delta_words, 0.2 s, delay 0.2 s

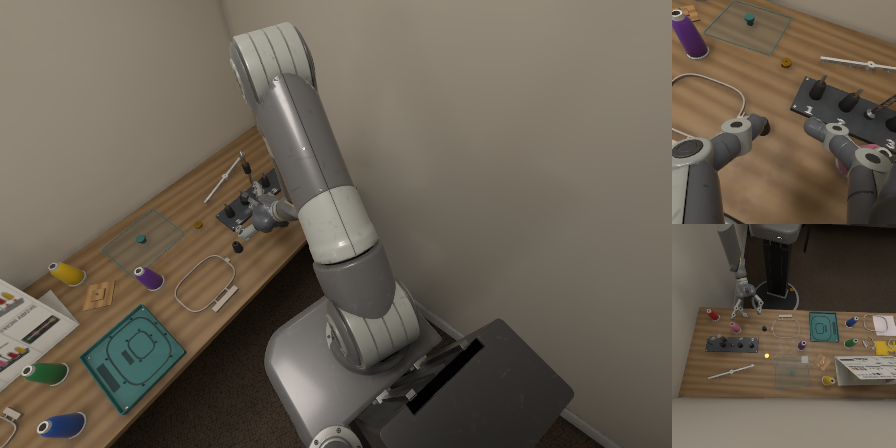R -295 807 518, -74 63 24, 29 -3 96, 42, tips 0 -34 176, 30 124 157, 0 32 178, -30 125 157. Base. Head -36 58. Camera 981, 0 85 53, 100 0 0

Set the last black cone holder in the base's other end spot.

R left 33 down 72 near 28 tipnear 1 ccw 1 open 1t500499500i500500500m500500500r500500500 B500500500
